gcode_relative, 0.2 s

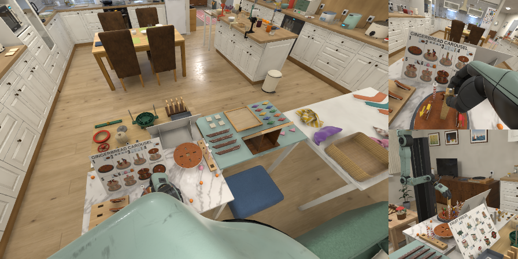R 60 413 216, -32 18 -93, 43 90 3, 17, tips 19 37 148, 31 74 150, 8 72 150, -14 51 67. Base. Head 54 50. Camera 76 62 1038, 38 52 -77, 81 -59 0

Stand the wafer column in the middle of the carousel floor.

G91 G1 X2.6 Y-4.5 Z-5.9 A1.1 B0.6 C0.1 S2.1
M100 (thumb) 0.0 1.1 0.0
